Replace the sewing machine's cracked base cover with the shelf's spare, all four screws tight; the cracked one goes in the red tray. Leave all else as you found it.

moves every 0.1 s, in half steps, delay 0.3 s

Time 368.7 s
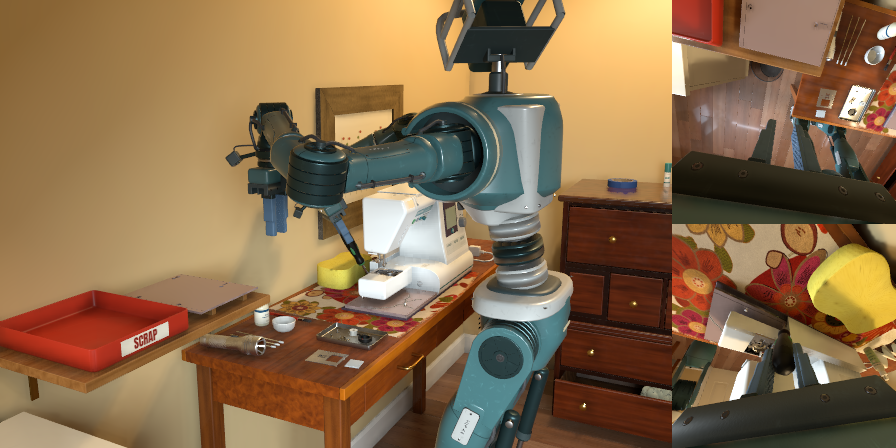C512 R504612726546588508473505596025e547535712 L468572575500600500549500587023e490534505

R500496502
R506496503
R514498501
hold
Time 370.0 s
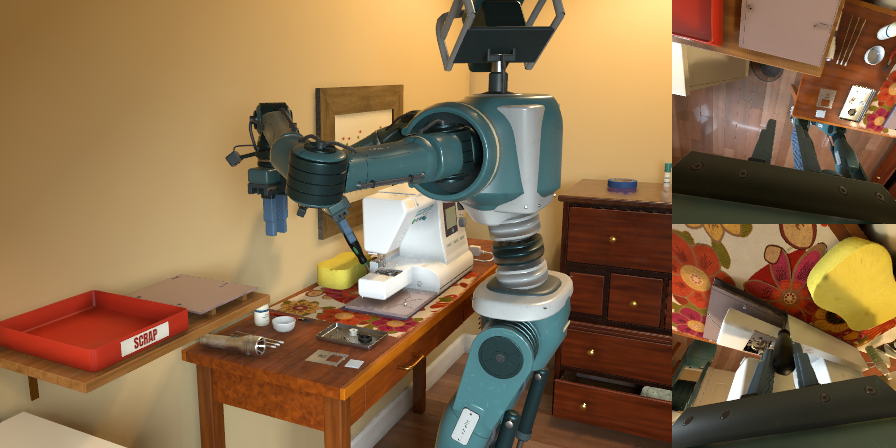C512 R506612727545589508474504597025e550533714 L468572575500600500549500587023e490534505

hold
hold
R500500500
R498496500
hold
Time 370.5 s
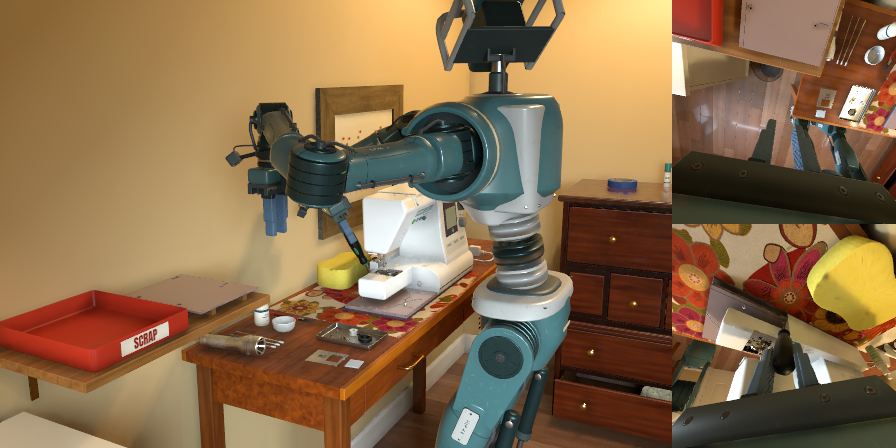C512 R507612727545589508474504597025e550533714 L468572575500600500549500587023e490534505

hold
R498498498
hold
hold
R500500500
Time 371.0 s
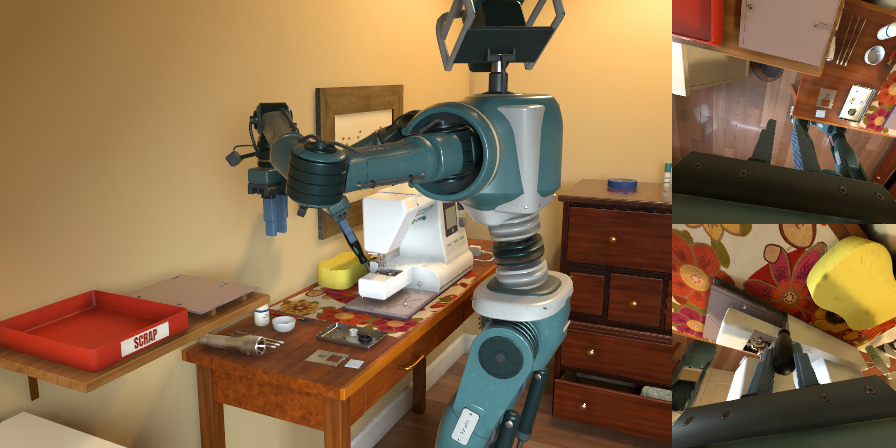C512 R506612727545589508474504597025e550533714 L468572575500600500549500587023e490534505

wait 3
R502504500
R504508500
hold
hold
R502502504498500502500
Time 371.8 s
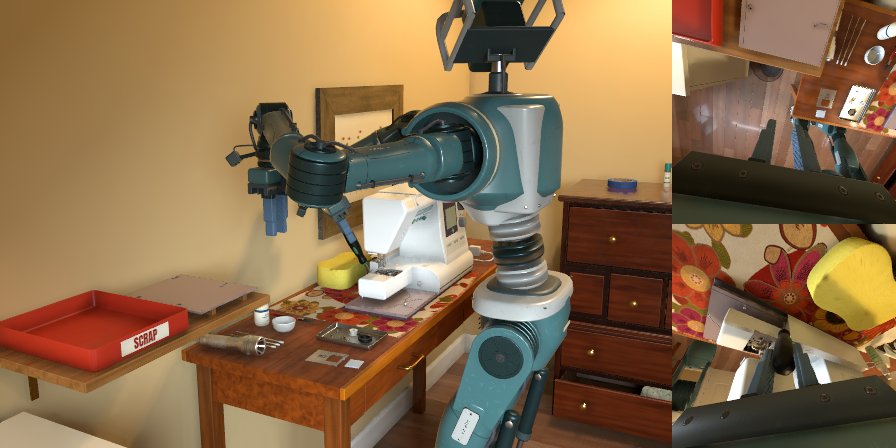C512 R506612726545589508474505597025e550534714 L468572575500600500549500587023e490534505

R505500506496502504500
R507498507497502506500
R507498507497502508500
R507498507497504508500
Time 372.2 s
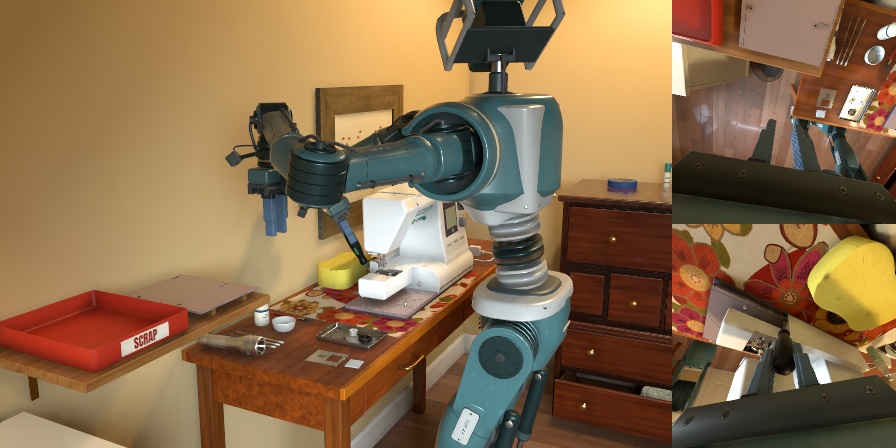C512 R507612727544589507475505597025e551533715 L468572575500600500549500587023e490534505

R507498507497504508500
R507498507497502508500
R507498507497502508500
R509498507497502508500
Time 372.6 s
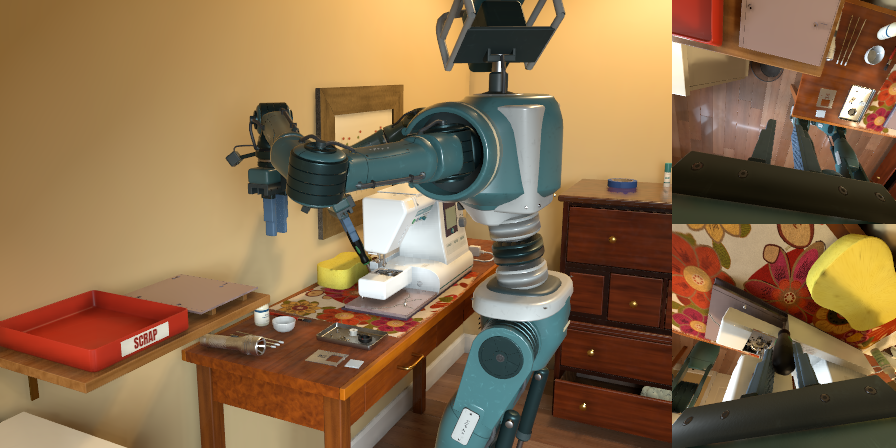C512 R508612728540591504477507597025e554532718 L468572575500600500549500587023e490534505

R509498507497502508500
R507500507497504508500
R507500509497504508500
R507500507497502506500
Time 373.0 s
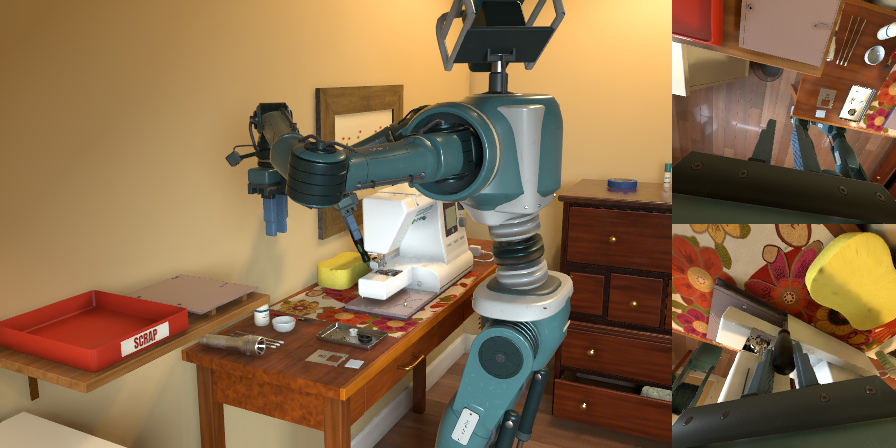C512 R510611729535594500478508597025e559530722 L468572575500600500549500587023e490534505

hold
hold
hold
R500502502
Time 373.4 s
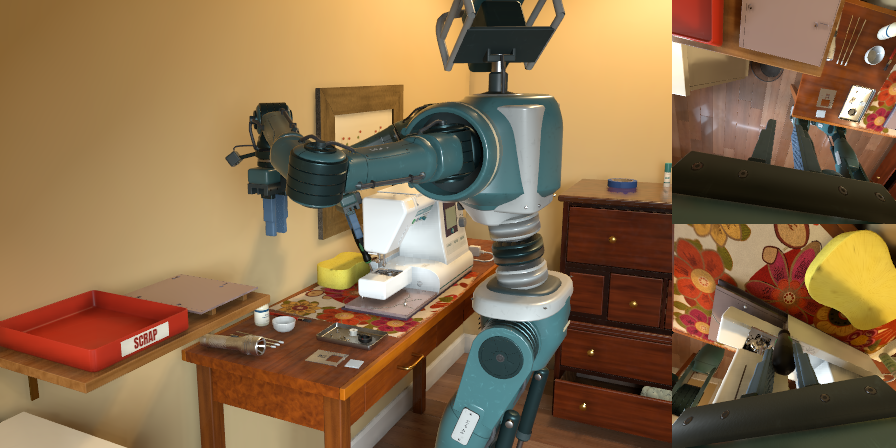C512 R511610730533595498479509597025e562529724 L468572575500600500549500587023e490534505

R500504502498494502500
R500504500484458501500
R500504500470418503500
R502504500464400503500
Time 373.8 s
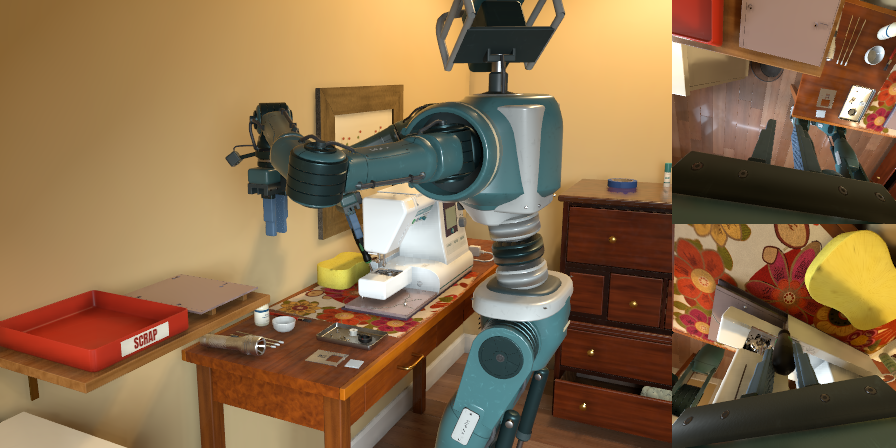C512 R511610730532595498479509597025e562529724 L468572575500600500549500587023e490534505

R502504500462396505500
R502504502462394505500
R500504502462394503500
R500504502464396503500
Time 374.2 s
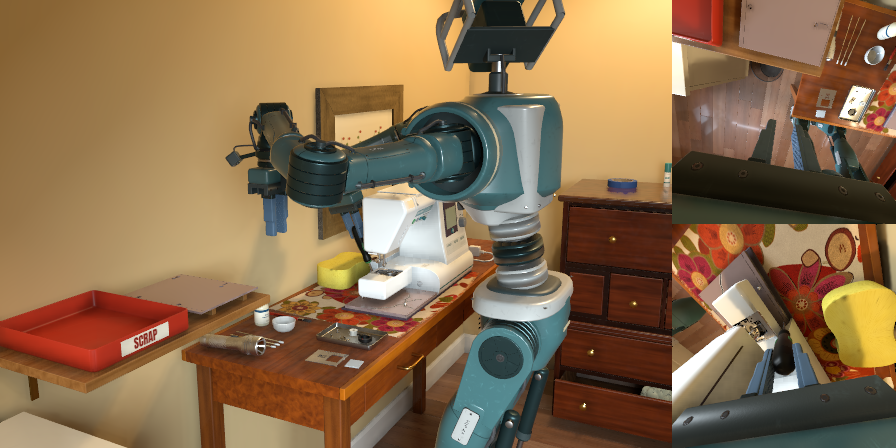C512 R511610730533594498429526565025e562531724 L468572575500600500549500587023e490534505

R500504502464396505500e504500504
R500504502464394505500
R500504502466402505500
R500504502478438504500
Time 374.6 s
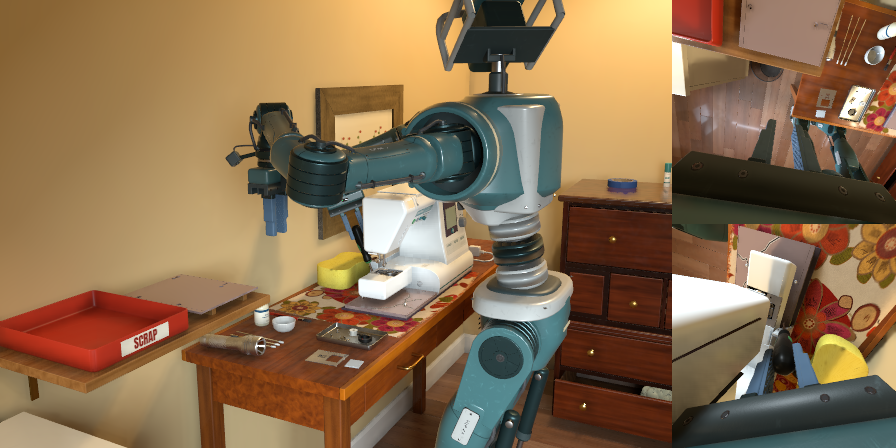C512 R512610730533594497408532477025e563532725 L468572575500600500549500587023e490534505

hold
hold
hold
R500504502484456503500
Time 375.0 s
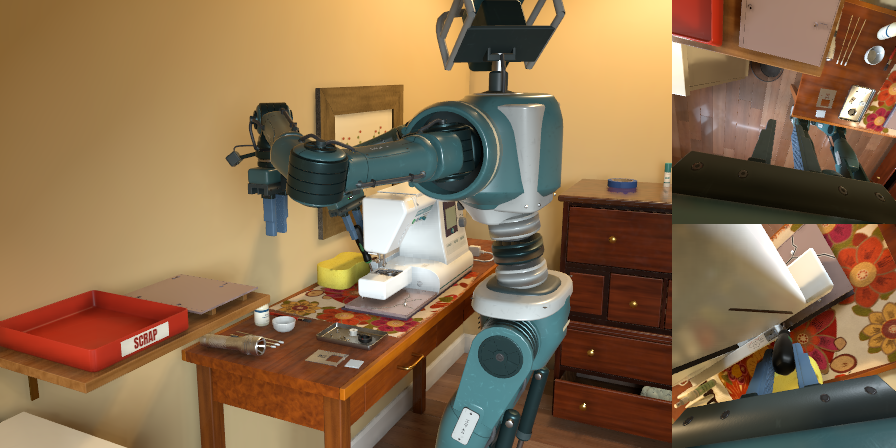C512 R512610730533594498429523434025e564533725 L468572575500600500549500587023e490533505

R502504502468414505500
R502504502464398505500
R500504502462396505500
R500504504460396506500
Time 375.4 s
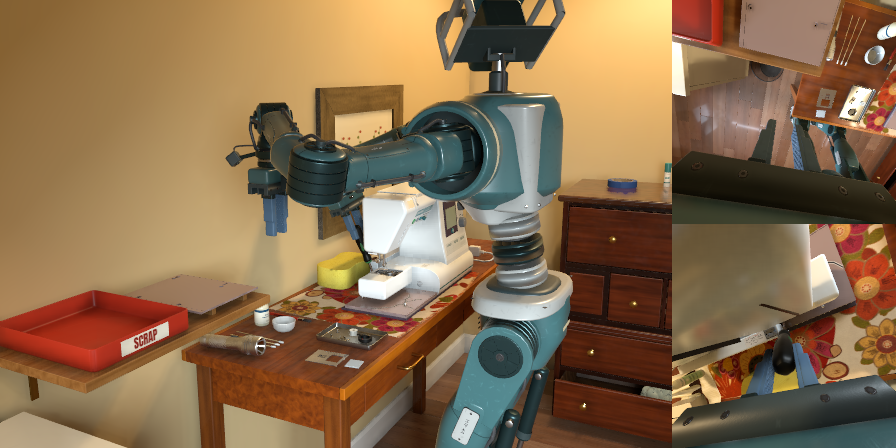C512 R512610730533594498454515413025e564533725 L468572575500600500549500587023e490533505

R500504502460396506500
R500506502462396505500
R498506502464404503500
R498506502476440502500e502502500
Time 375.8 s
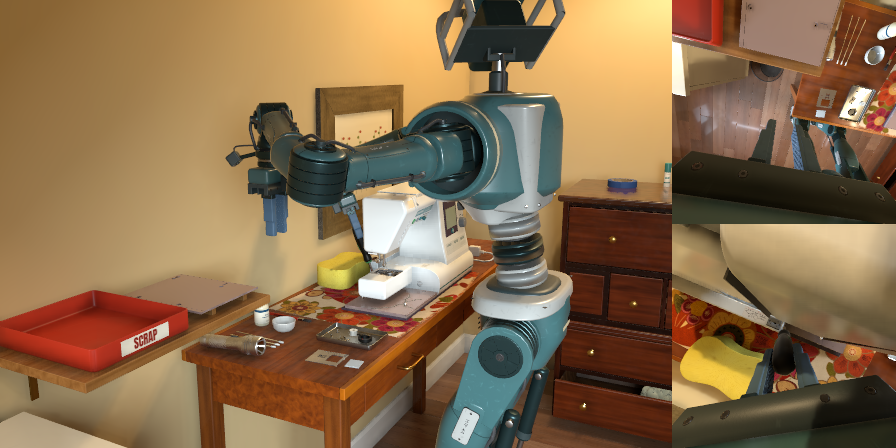C512 R512610730533595498529488405025e565535726 L468572575500600500549500587023e490533505

R500506500490478503500
R500504500498496502500
hold
R500504500496494502500
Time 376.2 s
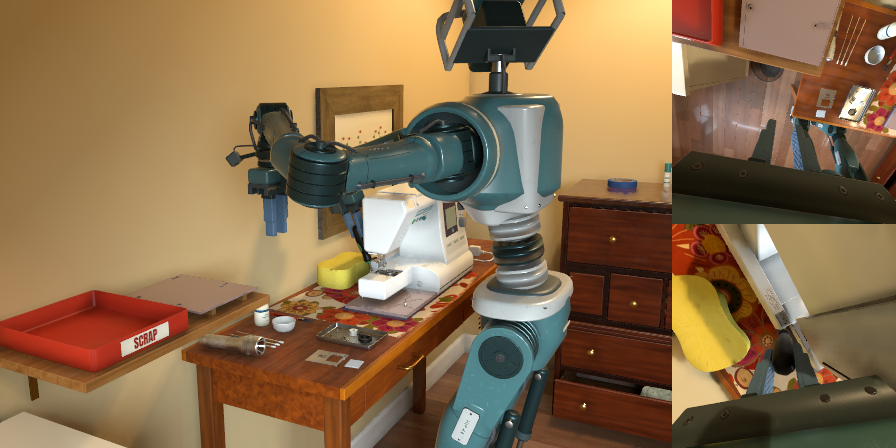C512 R512610730533594498568475431025e565535726 L468572575500600500549500587023e490534505

R500504502484458503500
R498506502470418503500
R498506502464400503500
R500504502462396503500
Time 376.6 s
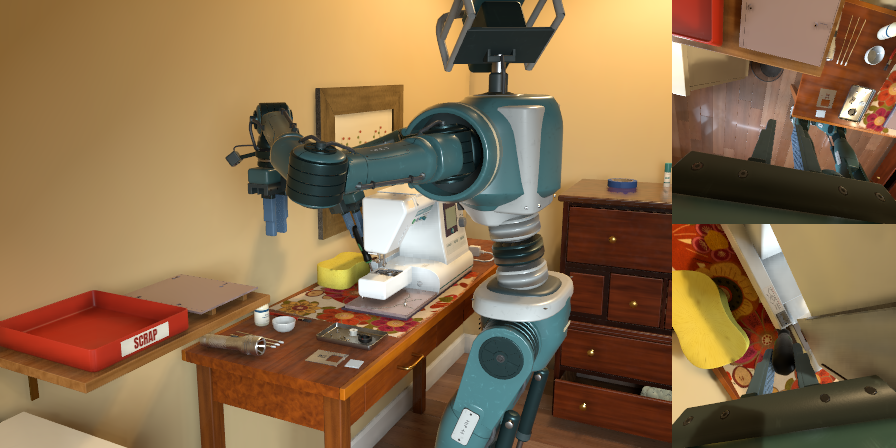C512 R512610730533595498572474436025e565535726 L468572575500600500549500587023e490534505

R500504502462396505500
R500504502462396505500e500498502
R498504502462396503500
R498506500462396503500
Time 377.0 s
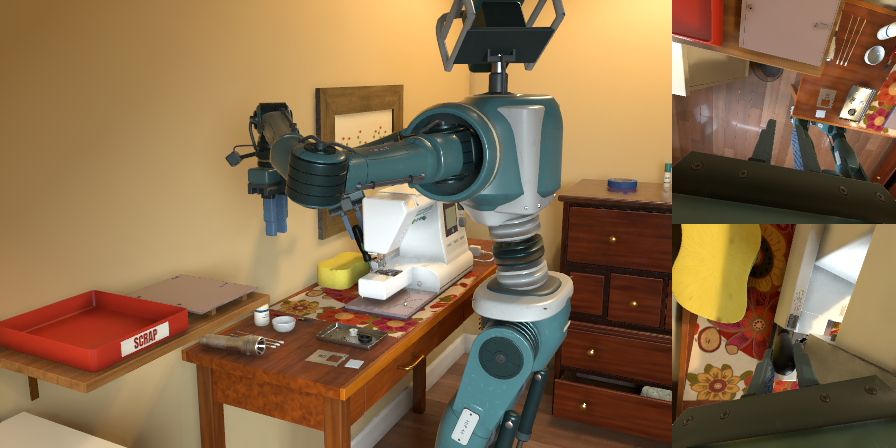C512 R512610731533594498594468509025e565536726 L468572575500600500549500587023e490534505

R500504500462396503500
R500504500466402505500
R500504500478440504500
hold
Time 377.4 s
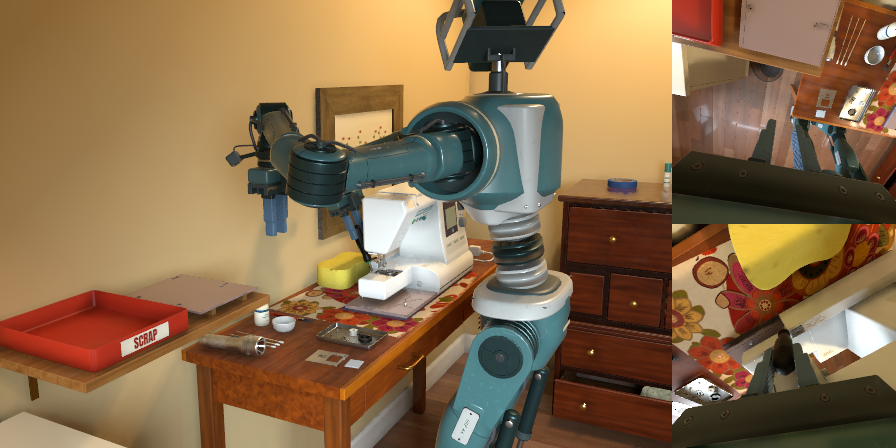C512 R512610730533594498557482580025e565536725 L468572575500600500549500587023e490534505

R500504502498496502500
hold
hold
R500500502
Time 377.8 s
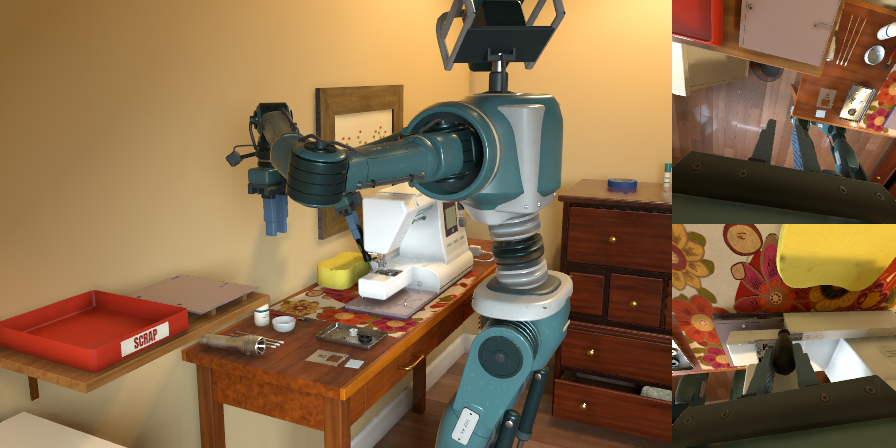C512 R512610730533595498524494597025e565537726 L468572575500600500549500587023e490534505

R498496502502510502500
R498496502516546501500
R500496502528582499500
R500496502534600499500
R500498502536604499500
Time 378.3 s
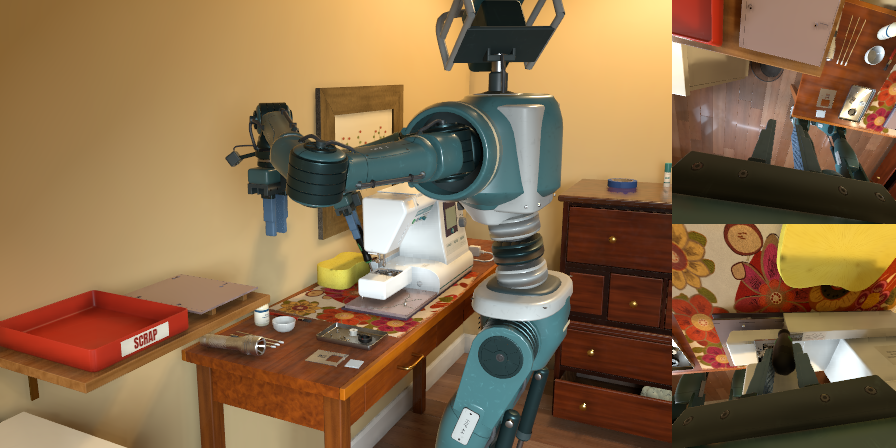C512 R512610731532595498531492595025e565537726 L468572575500600500549500587023e490534505

R500498502538604497500e498490498
R502498500536604497500
R504500502536604497500
R504500500536602497500
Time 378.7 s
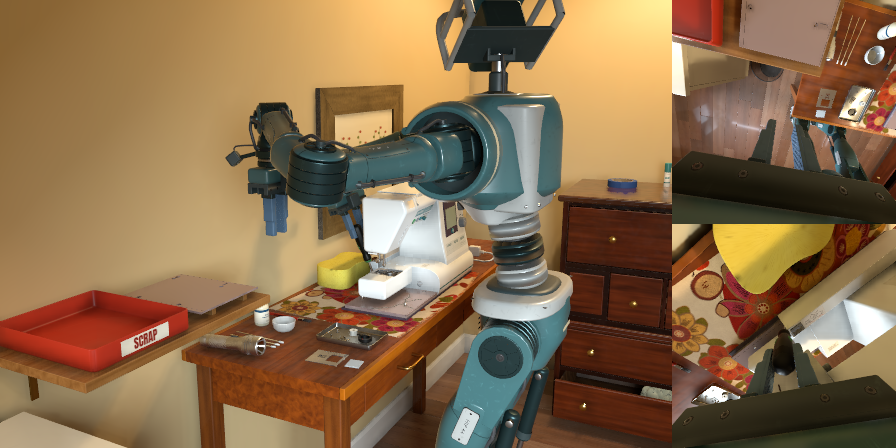C512 R512610731532595497581475554025e566537726 L468572575500600500549500587023e490534505

R502498500538602497500
R502498500538604497500
R502500500536604497500e500492500
R502500500536604497500
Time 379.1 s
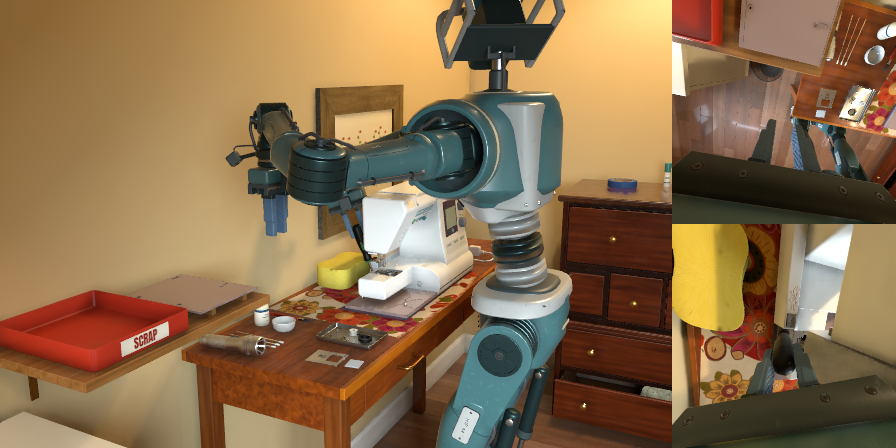C512 R512609731532595497588469465025e566535726 L468572575500600500549500587023e491533505

R500498498538604497500
R500498498538604497500
R502500500536604497500
R500500500536602497500e496488498
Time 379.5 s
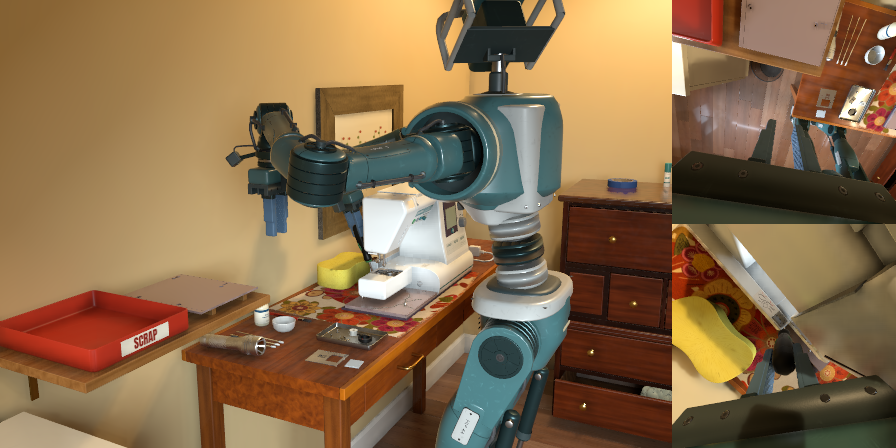C512 R512609731532595497534486407025e566534726 L468572575500600500549500587023e490534505

R500500498536602497500
R500500498538604497500
R500500498538604497500
R498500500536604497500
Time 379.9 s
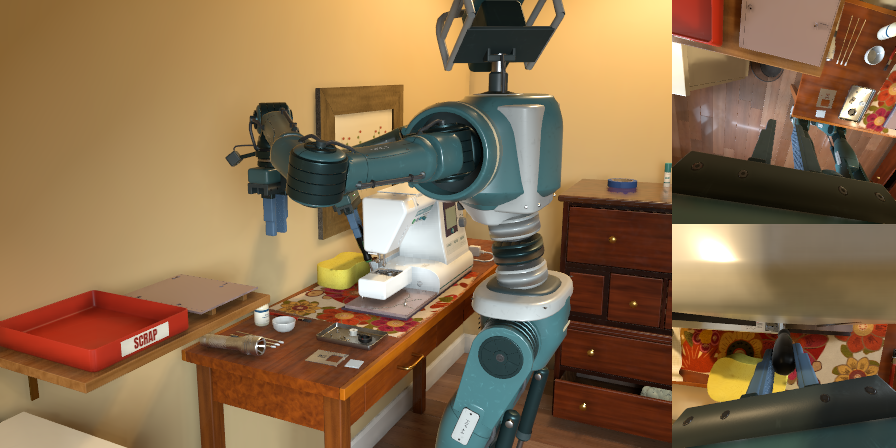C512 R512609730531595497458511410025e565532726 L468572575500600500549500587023e490534505

R498500500536604497500
R498500500536604497500
R500500500536604497500
R500500500536604497500
